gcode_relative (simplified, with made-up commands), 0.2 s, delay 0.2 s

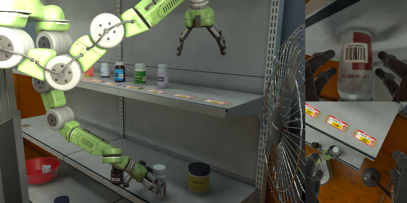R 658 -47 654, 16 44 -89, 96 -28 3, 126, tips 18 -74 147, 18 74 147, -18 74 147, -18 -74 147. L 517 118 63, 76 21 -61, -27 96 0, 76, tips 18 46 147, 18 -46 147, -18 -46 147, -18 46 147. Camera 480 -1010 688, 1 98 -22, 100 -1 0

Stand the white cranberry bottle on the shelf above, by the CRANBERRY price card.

T2 G91 G1 X0.9 Y0.7 Z-2.0 A0.0 B0.0 C0.0 S67.2
T2 M100 (thumb) 0.0 -3.8 0.0
T2 M100 (index) 0.0 3.3 0.0
T2 M100 (middle) 0.0 3.3 0.0
T2 M100 (ring) 0.0 -3.3 0.0
